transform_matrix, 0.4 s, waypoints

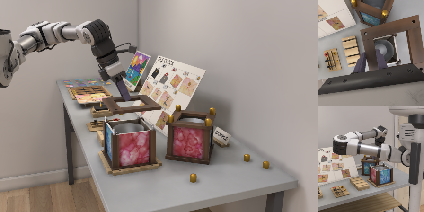R 598 -162 216, 37 -16 -92, -39 -92 0, 29. Base. Camera -59 -1013 504, 66 69 -29, 73 -69 1
matrix: 0.846 -0.385 0.369 0.598 -0.352 -0.923 -0.156 -0.162 0.401 0.002 -0.916 0.216; gripper: 0.029
base: 0.000 0.000 0.000

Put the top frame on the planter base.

matrix: 0.844 -0.391 0.368 0.604 -0.357 -0.920 -0.159 -0.145 0.401 0.003 -0.916 0.173; gripper: 0.000
